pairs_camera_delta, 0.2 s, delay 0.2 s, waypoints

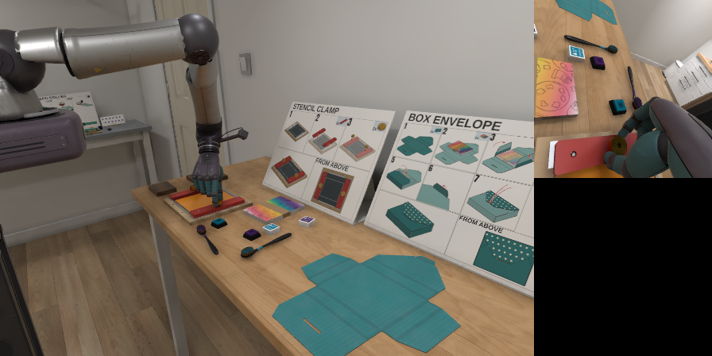R -144 64 1038, 8 95 30, -3 31 -95, 15, tips 22 25 124, 16 64 125, 6 45 62, -10 43 56, -22 42 51. Base. Camera 419, -8 -94 -32

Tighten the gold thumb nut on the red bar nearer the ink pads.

position x=+1 y=-1 z=+2 rotation rx=+0.8 ry=-0.4 rz=+0.4 grip=+8 thumb thumb_x=-6 thumb_y=-4 thumb_z=+0 index index_x=+0 index_y=+8 index_z=+0 middle middle_x=+0 middle_y=-2 middle_z=+8 ring ring_x=+0 ring_y=-2 ring_z=+6 little little_x=+1 little_y=-2 little_z=+5 | base forward=+0 left=+0 turn_left=+0.0
